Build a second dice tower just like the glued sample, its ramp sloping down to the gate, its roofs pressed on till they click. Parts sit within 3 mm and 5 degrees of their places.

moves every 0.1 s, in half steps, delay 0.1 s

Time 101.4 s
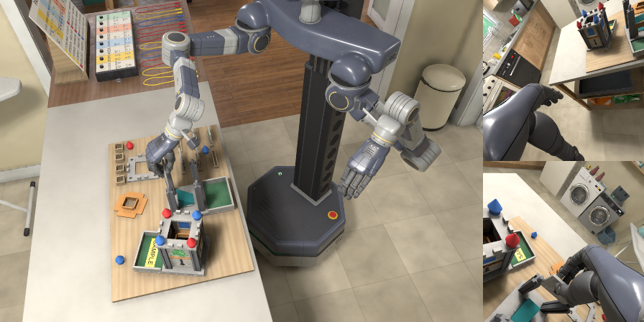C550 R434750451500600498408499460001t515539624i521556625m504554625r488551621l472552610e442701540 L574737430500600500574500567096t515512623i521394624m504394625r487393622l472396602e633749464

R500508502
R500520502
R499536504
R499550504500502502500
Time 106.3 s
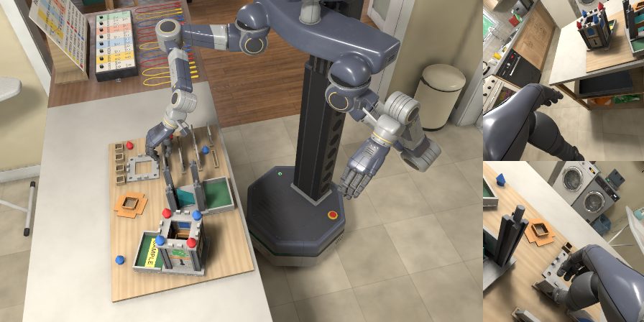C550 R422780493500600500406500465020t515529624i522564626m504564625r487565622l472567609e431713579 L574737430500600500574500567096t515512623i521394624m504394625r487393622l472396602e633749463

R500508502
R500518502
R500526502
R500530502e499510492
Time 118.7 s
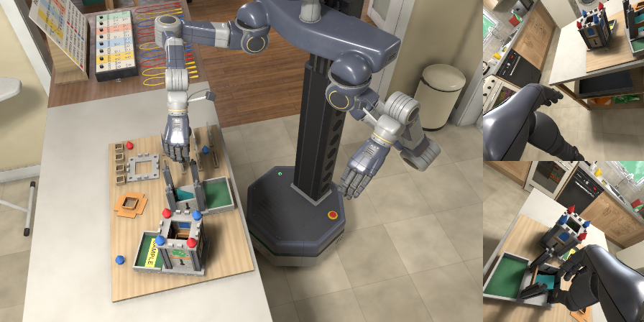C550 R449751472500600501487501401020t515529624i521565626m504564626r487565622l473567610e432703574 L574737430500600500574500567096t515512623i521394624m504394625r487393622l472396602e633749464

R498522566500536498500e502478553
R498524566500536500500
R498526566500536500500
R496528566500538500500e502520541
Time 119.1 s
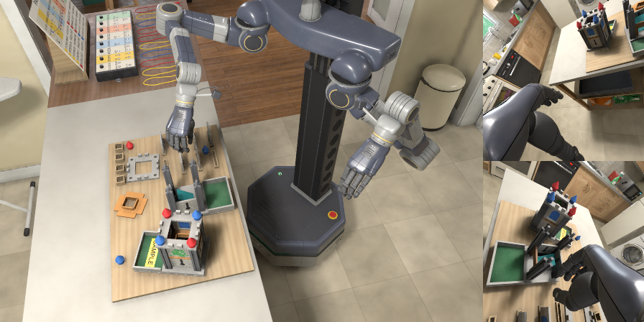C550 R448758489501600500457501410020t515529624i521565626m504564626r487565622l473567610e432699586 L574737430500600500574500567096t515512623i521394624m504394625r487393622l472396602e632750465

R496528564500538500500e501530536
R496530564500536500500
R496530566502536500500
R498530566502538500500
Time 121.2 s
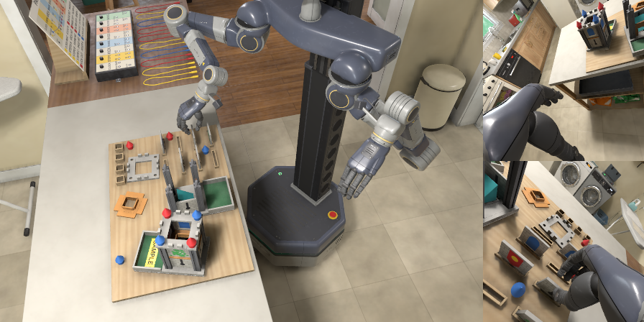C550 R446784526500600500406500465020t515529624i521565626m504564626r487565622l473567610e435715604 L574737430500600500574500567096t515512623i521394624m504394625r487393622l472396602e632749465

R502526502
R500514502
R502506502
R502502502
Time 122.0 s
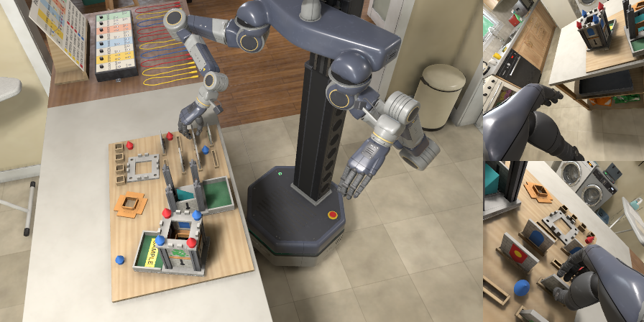C550 R446788527500600500406500465010t515534625i521559626m504560626r487560622l473562610e435718603 L574737430500600500574500567096t515512623i521394624m504394625r487393622l472396602e632749465

Rt500505500i500493500m500494500r500494500l500494500
Rt500505500i500493500m500494500r500494500l500494500
Rt500505500i500494499m500494500r500494500l500494500
Rt500503499m500499499r500493500l500493499
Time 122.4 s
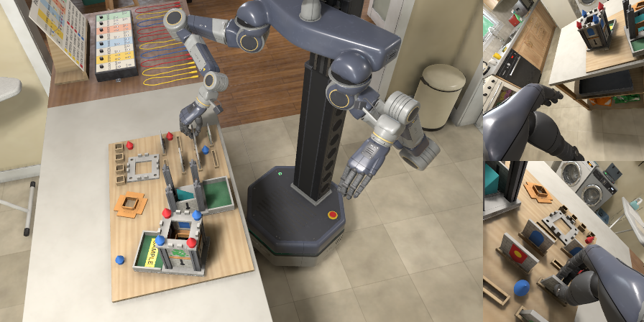C550 R446788527500600500406500465003t515536625i521555627m504554626r487554622l472555610e435718603 L574737430500600500574500567096t515512623i521394624m504394625r487393622l472396602e632749465

Rt501509496i500494497m500500498
Rt502514495i499492497m500499498
Rt501514495i499492497m500498499r501497499
Rr501496498
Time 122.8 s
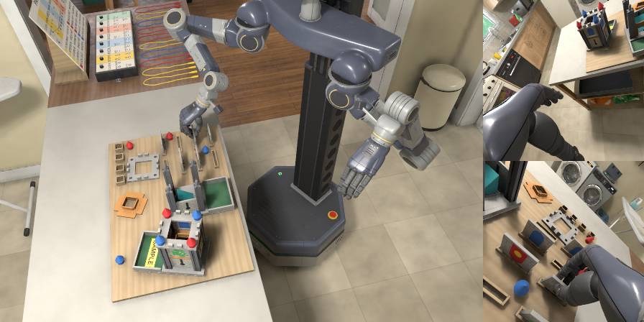C550 R446788527500600500406500465002t515537624i521555626m504553625r487550622l472550609e435718603 L574737430500600500574500567096t515512623i521394624m504394625r487393622l472396602e632749465

Ri499491496
Rm500498499
Rr501497499
hold
R502496502
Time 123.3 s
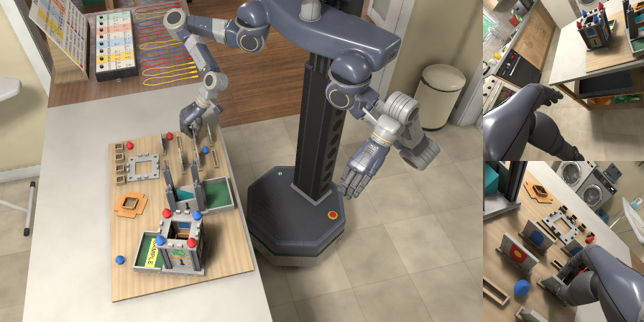C550 R446788527500600500406500465001t515537624i520555626m504553624r487550622l472550609e435718603 L574737430500600500574500567096t515512623i521394624m504394625r487393622l472396602e632749465

R500486502
R500472500
R503450496500496500500
R501432490500488502500
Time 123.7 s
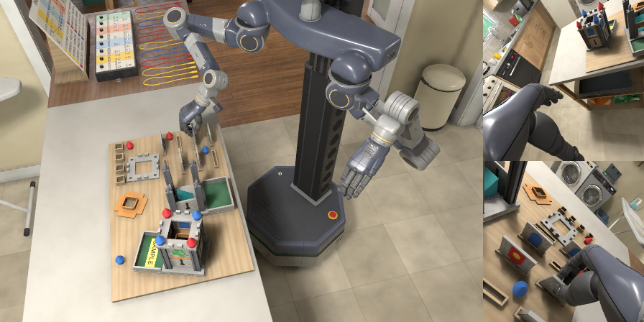C550 R446781526500600500407500464001t515537624i520555626m504553624r487549622l472550609e435715604 L574737430500600500574500567096t515512623i521394624m504394625r487393622l472396602e632749465

R501430478499478506500
R501438466499470508500
R500450462497466508500e506466503
R500460462497466508500
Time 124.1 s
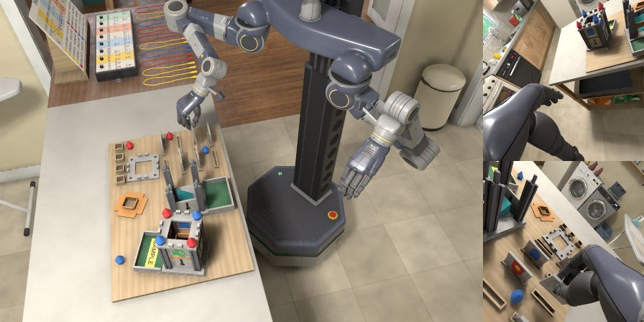C550 R446768519495600498416495445001t515538624i520555626m504553624r487549622l472550609e436706605 L574737430500600500574500567096t515512623i521394624m504394625r487393622l472396602e633749464

R501468464497466508500
R502470462495464507500
R499472464493464507500
R499474464493466507500e504494511
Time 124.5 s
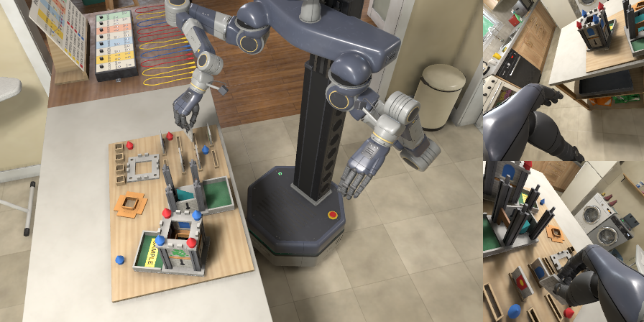C550 R446762511491599494432489427001t515538624i520555626m504553624r487549622l472550609e437704606 L574737430500600500574500567096t515512623i521394624m504394625r487393622l472396602e633749464

R499474464495466505500e503492505
R501474464495466505500e501496504
R499474464493466505500e501498506
R499474464491464505500e503496505
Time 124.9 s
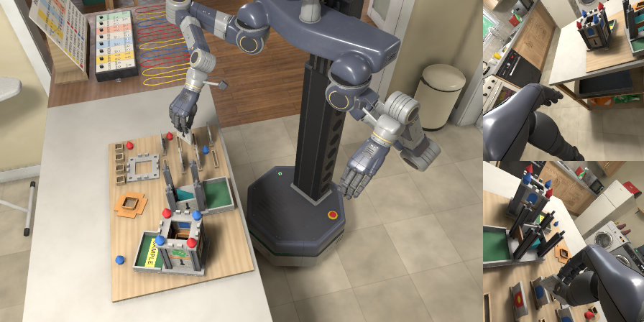C550 R446756501489598487457483411001t515538624i520555626m504553624r488549622l472550609e437702606 L574737430500600500574500567096t515512623i521394624m504394625r487393622l472396602e633749464

R499474464491464505500
R499472465491466505500
R499472464491466505500
R499474464491464505500
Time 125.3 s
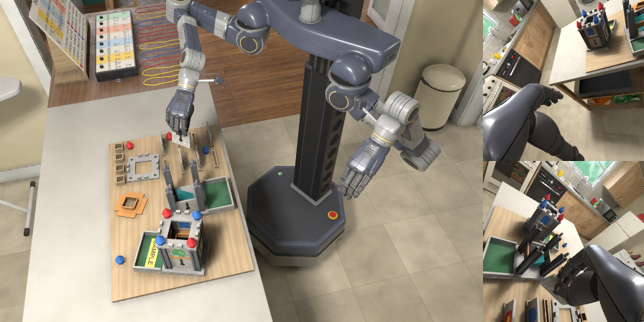C550 R445751494489597479479477405001t515538624i520555626m504553624r488549622l472550609e437702605 L574737430500600500574500567096t515512623i521394624m504394625r487393622l472396602e633749464

R499474464491464503500e490518484
R497474463491466503500t499512496i500491497e487528480
R497476463490466502500e486540474
R497478465490464500500
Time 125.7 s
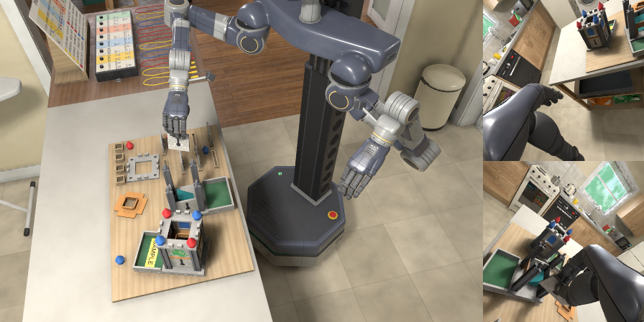C550 R445744483495595469508470405001t515538624i521555626m504553624r488549622l472550609e434708601 L574737430500600500574500567096t515512623i521394624m504394625r487393622l472396602e633749464

R499480467492466501500
R499486469492470501500
R500494476492476501500
R501500482494482501500
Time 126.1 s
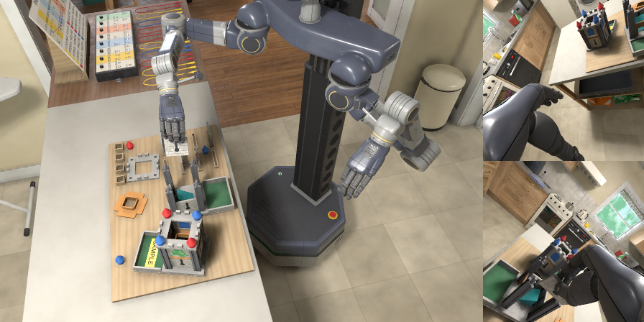C550 R445741477502593464528465411001t515537624i521555626m504553624r488549622l472550609e432720593 L574737430500600500574500567096t515512623i521394624m504394625r487393622l472396602e633749464

R500506490498488502500
R499510496498494500500
hold
R502502502
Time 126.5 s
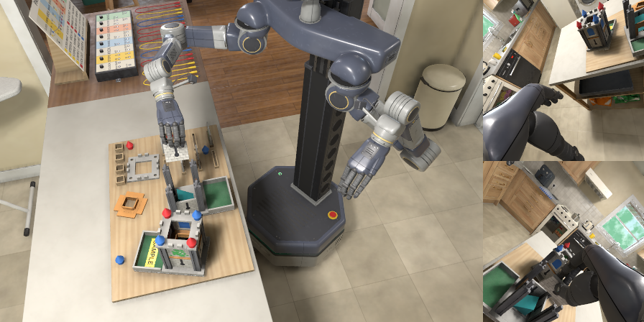C550 R445743474505592462535463414001t515537624i521555626m504553624r488549622l472550609e432723590 L574737430500600500574500567096t515512623i521394624m504394625r487393622l472396602e633749464

hold
hold
R500498502500496502500e499492496
R500498500499494504500e499496496
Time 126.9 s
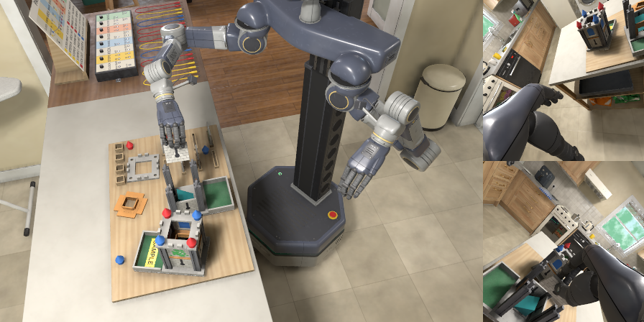C550 R445743474505592462535463414001t515537624i521555626m504553624r488549622l472550609e432723590 L574737430500600500574500567096t515512623i521394624m504394625r487393622l472396602e633750464

R500500500497494504500
R502504502497494504500
R502514502
R502524502
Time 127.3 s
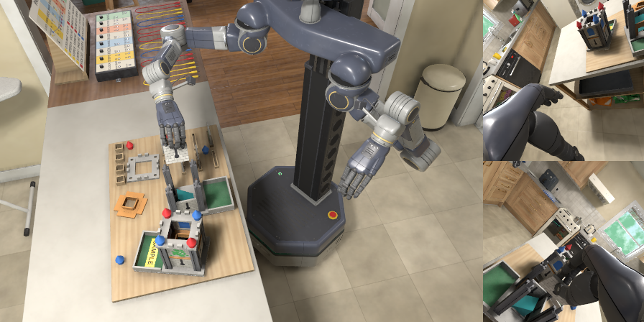C550 R445744474504592461540463416001t515537624i521555626m504553624r488549622l472550609e432725589 L574737430500600500574500567096t515512623i521394624m504394625r487393622l472396602e633749464

R500522502
R500514502
R499510504500496500500
R501506506500494500500
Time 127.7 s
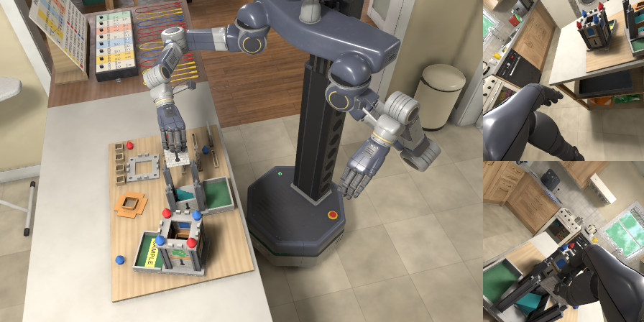C550 R445749474505592461541463417001t515537624i521555626m504553624r488549622l472550609e432728589 L574737430500600500574500567096t515512623i521394624m504394625r487393622l472396602e633749464

R503504507500496500500
R503504507
R503504505504504501500
R504502499508508501500
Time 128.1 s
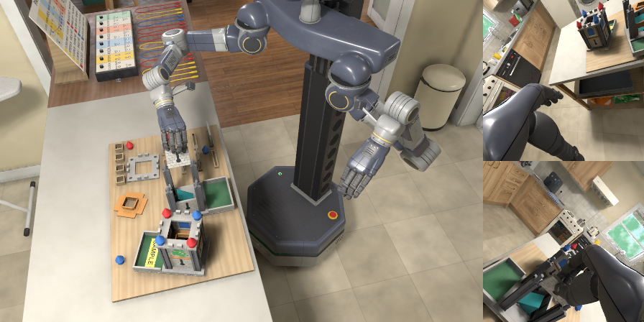C550 R445750475505593463541464416001t515537624i521555626m504553624r488549622l472550609e432728590 L574737430500600500574500567096t515512623i521394624m504394625r487393622l472396602e633749464

R503498490518506501500e490452472
R502496484526502502500e489440454
R501496480530500504500e491440440
R501498478530498504500e497444437
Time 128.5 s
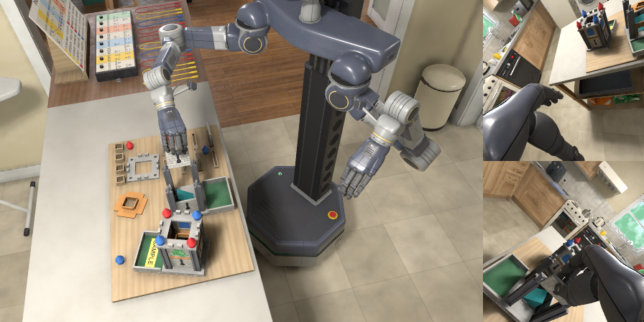C550 R445750472503597476540477411001t515537624i521555626m504553624r488549622l472550609e431717581 L574737430500600500574500567096t515512623i521394624m504394625r487393622l472396602e633750464

R505498481530500504500
R504498484527500506500
R503498490518500505500
hold
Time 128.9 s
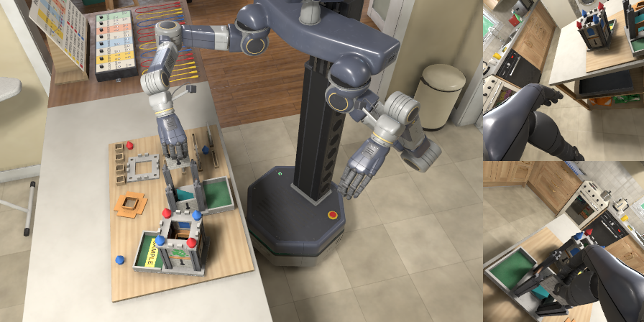C550 R446750469499600498541498409001t515538624i521555626m504553624r488549622l472550609e432708569 L574737430500600500574500567096t515512623i521394624m504394625r487393622l472396602e633749463

hold
hold
Rm501497499
hold
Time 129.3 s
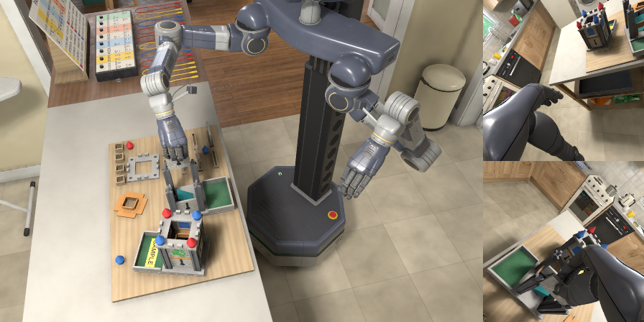C550 R446750469499600499540499409001t515537624i521555626m504553624r488549622l472550609e432708569 L574737430500600500574500567096t515512623i521394624m504394625r487393622l472396602e633750463

R502504502
R501514504
R499530504
R499548504
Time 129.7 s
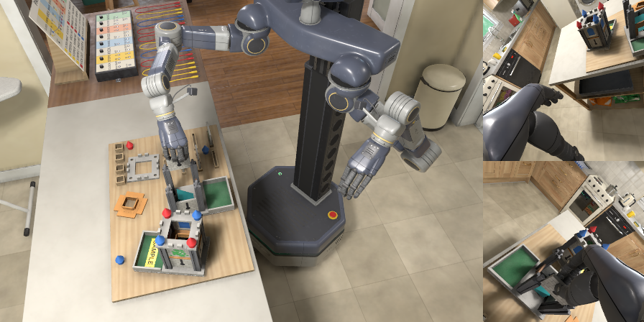C550 R446755469499600499540499409001t515537624i521555626m505553625r488549622l472550609e431710569 L574737430500600500574500567096t515512623i521394624m504394625r487393622l472396602e633750463

R500560502e497528504
R500562502e498528502
R501562504e500530502
R501564504e500532500
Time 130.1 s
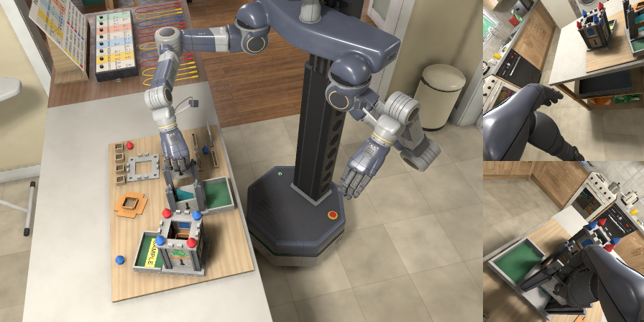C550 R446770469499600499540499409001t515537624i521555626m505553625r488549622l472550609e431717569 L574737430500600500574500567096t515512623i521394624m504394625r487393622l472396602e633750464

R502558502
R500550502
R500538502
R502528502
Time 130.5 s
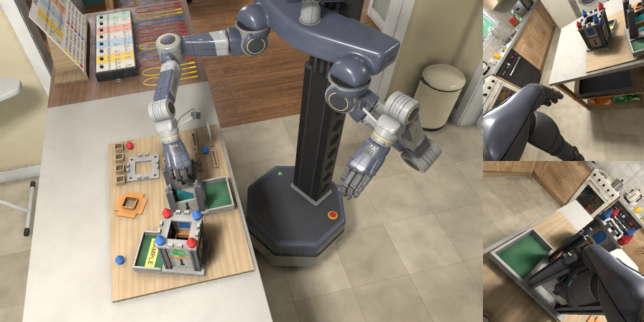C550 R446780469499600499540499409001t515537624i521555626m505553625r488549622l472550609e431723569 L574737430500600500574500567096t515512623i521394624m504394625r487393622l472396602e633749463

R501518504
R499514504
R500508502t499506498i500496499m500499499r500499499
Rt500499500i500499500m500499500r500499500
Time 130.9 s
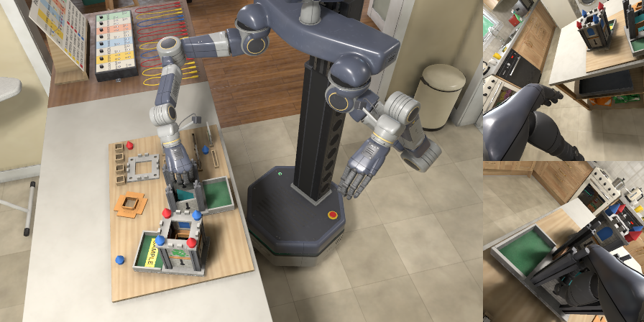C550 R446783469499600499540499409002t515537624i521555626m505553624r487549622l472550609e431725569 L574737430500600500574500567096t515512623i521394624m504394625r487393622l472396602e633750463

Rt500498500i500501500m500502500r500502500l500502500
Rt500498500i500503500m500503500r500503500l500503500
Rt500497500i500504500m500505500r500505500l500505500
Rt500495500i500507500m500507501r500508500l500508500
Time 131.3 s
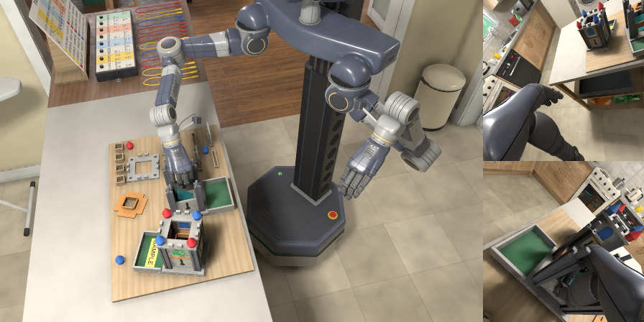C550 R446783469499600499540499409008t515534624i521558626m505556625r487552622l472553609e431725569 L574737430500600500574500567096t515512623i521394624m504394625r487393622l472396602e633750463

Rt500497500r501508499l500510500
Ri500503499m500504500r500508500
Ri500500499r500505500l500505500
Rm499501500
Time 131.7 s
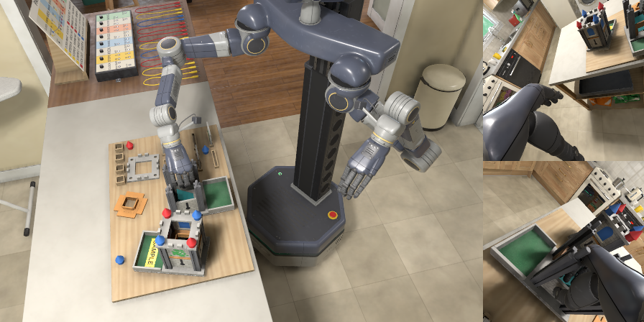C550 R446783469499600499540499409016t515531624i521563625m505562625r488562622l472563609e431725569 L574737430500600500574500567096t515512623i521394624m504394625r487393622l472396602e633750463

hold
hold
R502488502t500492500i500508500m500508500r500509500l500509500
R502472502t500484500i500517500m500516500r500514500l500516501
R500448502t500479500i500521500m500517500r500520500l499520501e498466500
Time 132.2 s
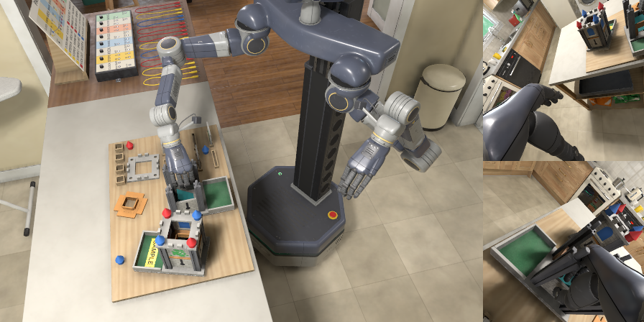C550 R446780469499600498540499409032t515524625i521571625m504570625r488571622l472573609e431724569 L574737430500600500574500567096t515512623i521394624m504394625r487393622l472396602e633750463

R500428502500502500500m500515500r500515500l501514500
R500412502
R498406502e500454498
R480412499500506500500l500501500e502450498
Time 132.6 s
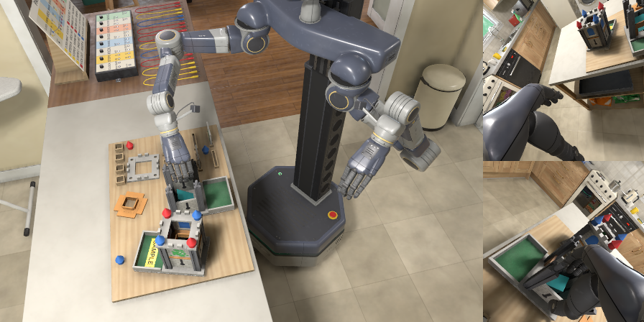C550 R446764469499600498540499408061t515509625i521585625m504585625r488585622l473587609e431714570 L574737430500600500574500567096t515512623i521394624m504394625r487393622l472396602e633750464

R460428494500514500500
R435454486500522500500
R414476481500528498500
R406500482502532498500e504496476
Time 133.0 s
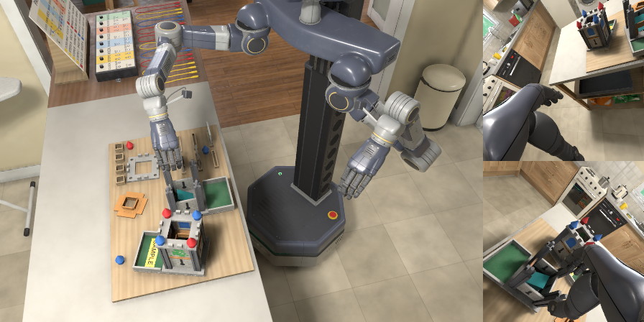C550 R432751465499600499525499403062t515508624i521585625m504585625r488586622l473588609e432708567 L574737430500600500574500567096t515512623i521394624m504394625r487393622l472396602e633749463

R406516482500532500500e502500470
R408528482500530502500e504508470
R412538483500530500500
R418550484500528500500
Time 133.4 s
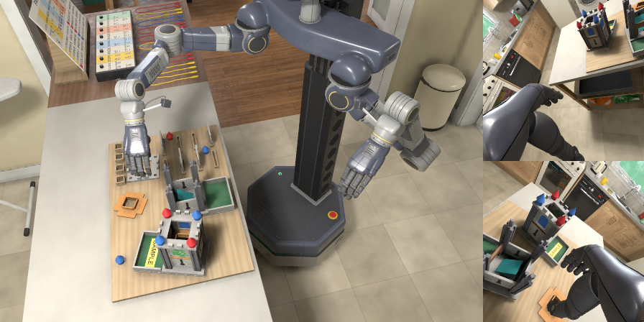C550 R414755461500600500504500400062t515508624i521585625m504585625r488586622l473588609e433710560 L574737430500600500574500567096t515512623i521394624m504394625r487393622l472396602e633750464

R425564487500524502500
R439576489500520502500
R453584491500516502500
R468584495500512502500e511540467
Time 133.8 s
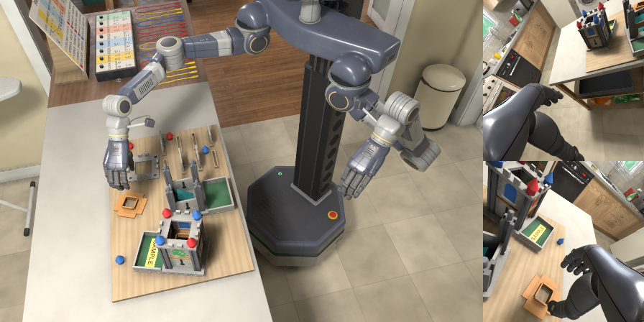C550 R398770458500600500487500401062t515508624i521585625m504585625r488586622l473588609e435719552 L574737430500600500574500567096t515512623i521394624m504394625r487393622l472396602e633750464

R480580497500508502500e514538476
R490566499e511534477
R496552501
R499534504
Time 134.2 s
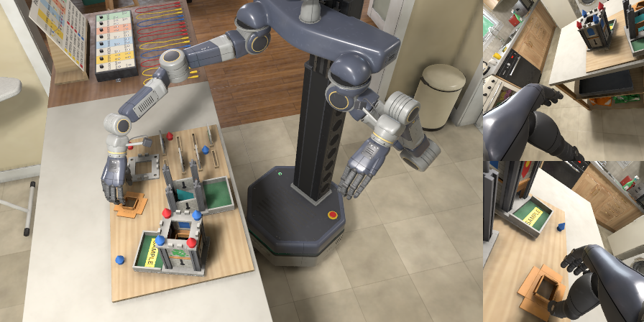C550 R394786457500600500482500402062t515508624i521585625m504585625r488586622l473588609e437726548 L574737430500600500574500567096t515512623i521394624m504394625r487393622l472396602e633750464

R502520502
hold
hold
hold
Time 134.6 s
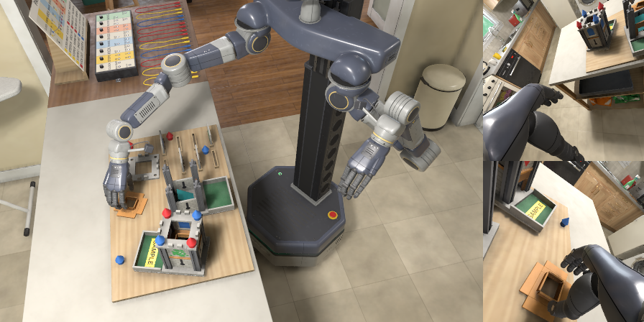C550 R394790457500600500482500402062t515508624i521585625m504585625r488586622l473588610e438728547 L574737430500600500574500567096t515512623i521394624m504394625r487393622l472396602e633750464

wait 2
Rt500498500i500503501m500501500r500499500
Rt500492501i501510501m501507501r500484496l501493501
Rt500485500i502515500m502514501r501461477l504468495
Rt500483498i502513499m502517500r502460458l507453474
Ri502510498m502514499r503475457l505463455
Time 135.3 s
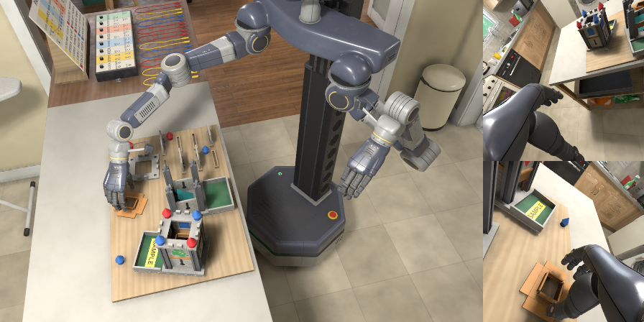C550 R394790457500600500482500402091t515494625i523601626m505599626r489547597l476553602e438728548 L574737430500600500574500567096t515512623i521394624m504394625r487393622l472396602e633750464

Rr501493473l503486461
hold
Rt500499500r500500497l500502493
Rr500500498l500501497
